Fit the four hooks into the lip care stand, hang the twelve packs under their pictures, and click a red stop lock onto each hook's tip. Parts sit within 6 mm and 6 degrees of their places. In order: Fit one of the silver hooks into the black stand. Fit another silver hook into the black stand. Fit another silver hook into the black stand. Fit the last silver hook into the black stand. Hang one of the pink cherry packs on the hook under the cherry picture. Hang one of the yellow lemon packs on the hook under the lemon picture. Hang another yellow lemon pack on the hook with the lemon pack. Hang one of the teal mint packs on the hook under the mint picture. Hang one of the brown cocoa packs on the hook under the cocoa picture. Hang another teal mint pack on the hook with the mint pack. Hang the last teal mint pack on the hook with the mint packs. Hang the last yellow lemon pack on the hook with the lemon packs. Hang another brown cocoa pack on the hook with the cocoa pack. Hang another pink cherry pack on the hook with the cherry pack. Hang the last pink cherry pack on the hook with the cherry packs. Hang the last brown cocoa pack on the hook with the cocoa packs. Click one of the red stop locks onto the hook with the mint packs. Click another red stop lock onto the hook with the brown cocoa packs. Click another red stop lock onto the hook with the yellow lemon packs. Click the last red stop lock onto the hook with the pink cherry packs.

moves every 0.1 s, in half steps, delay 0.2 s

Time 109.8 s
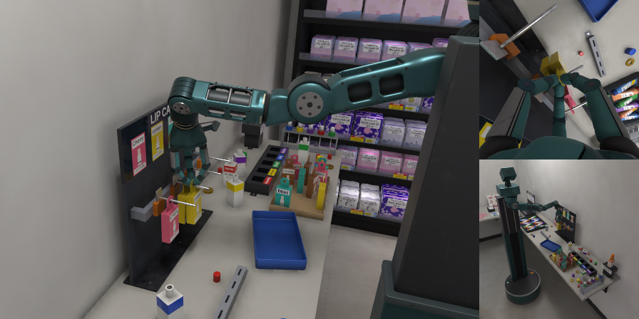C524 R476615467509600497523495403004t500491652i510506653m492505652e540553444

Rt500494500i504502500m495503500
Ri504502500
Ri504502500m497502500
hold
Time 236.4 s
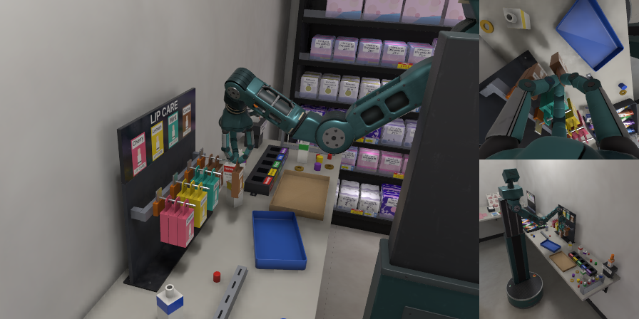C524 R504616506507600498524496403000t500493652i509505652m494504652e564579472

hold
hold
R500500500
hold
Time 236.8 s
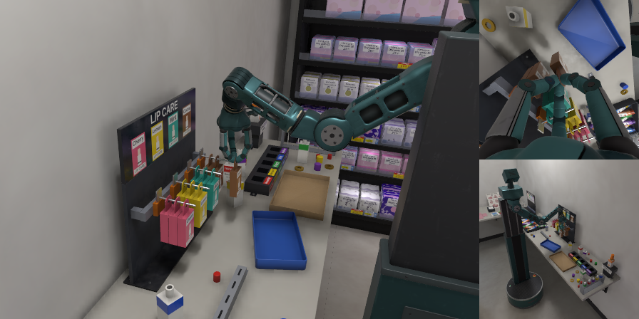C524 R503615506507600498524496403000t500493652i509505652m494504652e563579472

hold
hold
R496500501499500502500
R489500503501500503500
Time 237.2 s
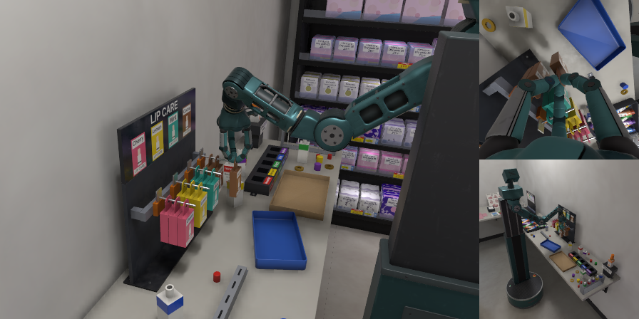C524 R503615506507600498524496403000t500493652i509505652m494504652e563579472

R486498504501500503500
R484498503
R486496506
R486494506
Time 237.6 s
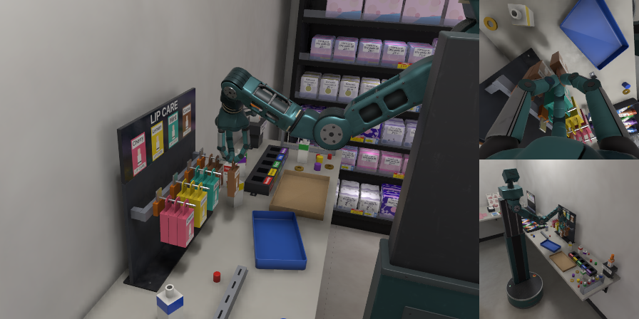C524 R501615506505600498524497403000t500493652i509505652m494504652e562577472

R479496506
R475498507
R477500506
R484502505
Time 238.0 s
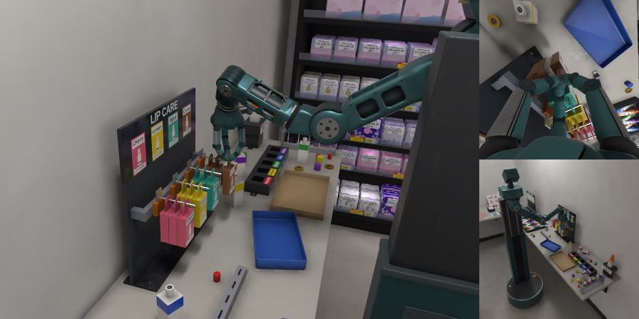C524 R497615508505600498524497403000t500493652i509505652m494504652e559573473

hold
hold
hold
R500500500
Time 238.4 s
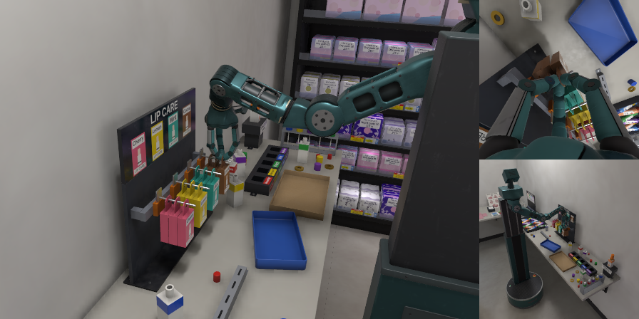C524 R494615509505600498524497403000t500493652i509505652m494504652e557570474

Rt500507496i489494494m509495494
Rt500503499i495497498m504498498
Rt500499500i501500500m499500500
Rt500499500
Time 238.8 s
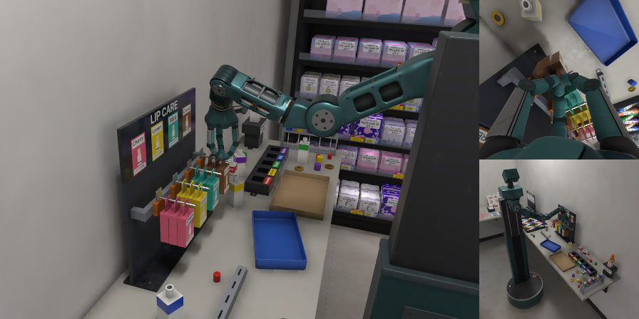C524 R494615509505600498524497403000t500493652i509505653m494504652e557570474

Rt500498500i501501500m499501500
Rt500498500i502501500m498501500
Rt500496500i503502500m497502500
Rt500495500i504502500m495503500
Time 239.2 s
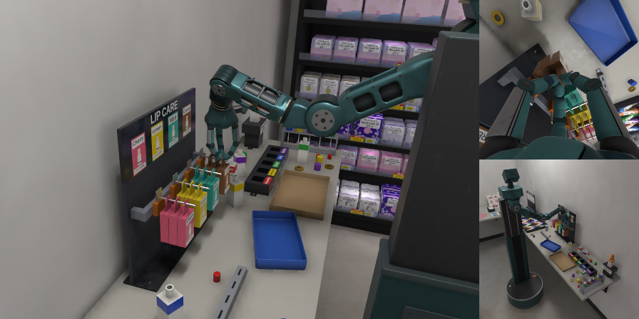C524 R494615509505600498524497403004t500491652i511506653m492505652e557570474

Ri504502500m496502500
hold
hold
Ri499500500
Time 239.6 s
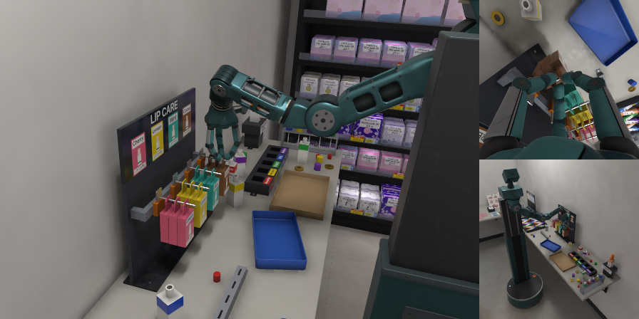C524 R494615509505600498524497403014t500485652i514508652m487507652e557570474

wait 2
R500494500
R500486500
R507478498i499500500
R519472493
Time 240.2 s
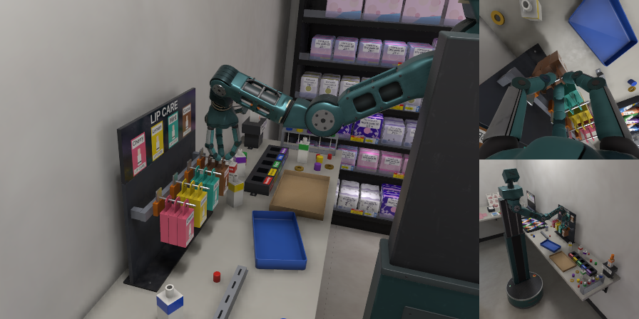C524 R494614509505600498524497403014t500485652i514508652m487508652e557570474

R546474487
R572480483t500497500i502501500m497502500
R590490493500500500500t500491500i507504500m492504500
R598498508501502503500t500489500i509505500m491505500
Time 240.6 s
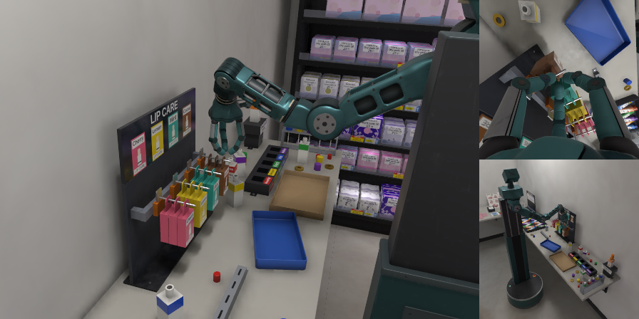C524 R499609507505600499524497403014t500485652i513508652m487508652e559574473

R603506526501504503500
R605514539503504503500t500497500
R602518549503504505500
R599520552504504508500
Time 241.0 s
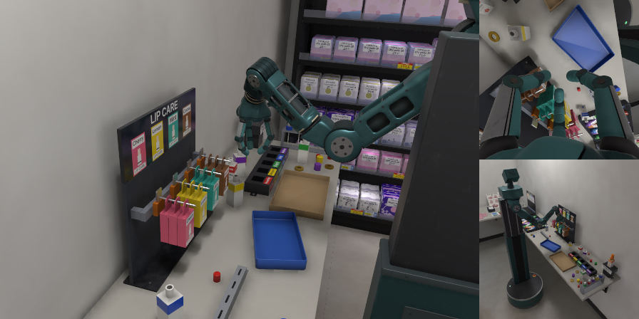C524 R519608508503600500522499403033t500474652i521512652m479512652e573587473

R598522556504506508500
R595524559506506506500
R590526561506506506500
R589528563506506508500
